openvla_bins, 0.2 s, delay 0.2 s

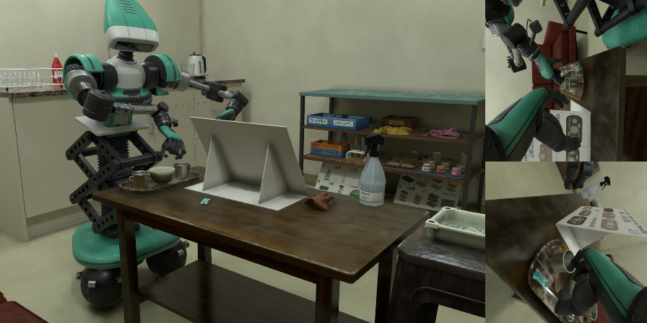R -293 -7 1843, -21 97 -10, 86 14 -49, 25, tips 16 19 106, 16 75 107, 6 44 74, -10 40 66, -22 39 60. L -77 -94 1908, 20 87 -46, 96 -7 27, 70, tips 15 -4 125, 24 -89 126, 6 -89 126, -10 -40 66, -22 -39 59. Base. Camera 1092, 0 -98 -22

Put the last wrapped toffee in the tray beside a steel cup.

134 136 88 135 119 124 70 128 128 128 128 128 128 128 128 128 128 128 128 128 128 128 128 128 128 128 128 128 187 128 128 128 128 128 128 128 128 128 128 128 128 128 128 128 128 128 128
